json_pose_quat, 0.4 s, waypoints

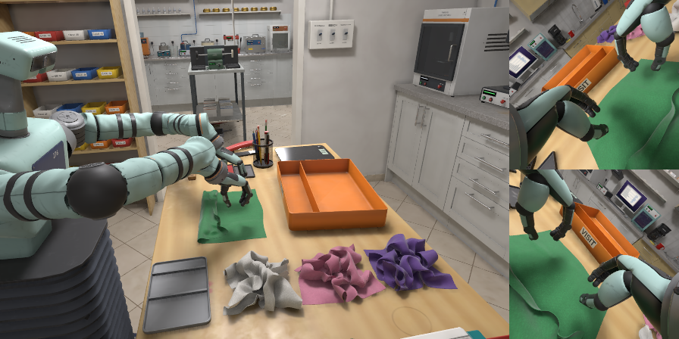R 595 -58 981, -2 14 -99, 98 21 1, 24, tips 13 21 104, 18 58 105, 4 58 105. L 596 67 981, -3 -14 -99, -98 21 0, 24, tips 13 -21 104, 18 -58 105, 4 -58 105. Base. Camera 555 -868 1448, 11 90 -41, 99 -13 -3
{"right": {"position": [0.595, -0.058, 0.981], "rotation": [0.052, -0.626, -0.777, -0.046], "gripper": 0.024, "thumb": [0.013, 0.021, 0.104], "index": [0.018, 0.058, 0.105], "middle": [0.004, 0.058, 0.105]}, "left": {"position": [0.596, 0.067, 0.981], "rotation": [0.053, 0.627, -0.776, 0.044], "gripper": 0.024, "thumb": [0.013, -0.021, 0.104], "index": [0.018, -0.058, 0.105], "middle": [0.004, -0.058, 0.105]}, "base": [0.000, 0.000, 0.000]}

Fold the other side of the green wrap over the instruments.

{"right": {"position": [0.601, -0.058, 0.976], "rotation": [0.054, -0.627, -0.776, -0.043]}, "left": {"position": [0.602, 0.067, 0.976], "rotation": [0.056, 0.628, -0.775, 0.042]}}
